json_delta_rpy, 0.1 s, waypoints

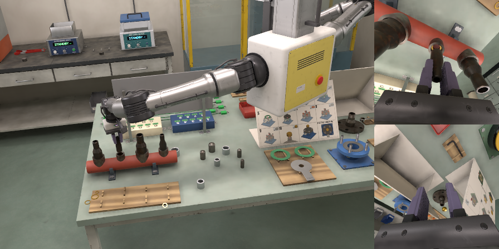R 300 -420 338, 0 0 -100, 52 -85 0, 34. L 502 536 178, 0 0 -100, 26 97 0, 17. Base. Camera -836 1116 1045, 70 -51 -50, -61 -79 -6

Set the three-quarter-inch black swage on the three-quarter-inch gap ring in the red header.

{"right": {"position": {"x": 0.4, "y": -0.4, "z": -0.4}, "rotation": {"roll": 0.0, "pitch": -0.1, "yaw": 0.5}}, "left": {"position": {"x": -1.0, "y": -0.6, "z": -26.4}, "rotation": {"roll": -0.1, "pitch": 0.0, "yaw": -0.2}, "grip": 0.12}, "base": {"forward": 0.1, "left": 0.0, "turn_left": 0.0}}
